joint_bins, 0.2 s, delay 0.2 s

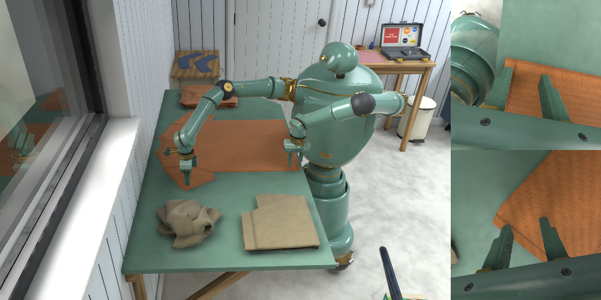R joints -56 131 23 55 155 -72 75, 557 -553 31, 0 0 -100, -94 -35 0, 36. L joints 126 -22 -115 102 124 -63 151, 292 -131 35, 0 0 -100, 34 -94 0, 36. Torso joints 232. Base. Camera 1731 16 1039, -79 -27 -55, -32 95 0

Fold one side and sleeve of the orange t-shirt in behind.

120 129 131 122 130 130 124 83 125 126 124 128 123 132 129 83 128 128 128 128
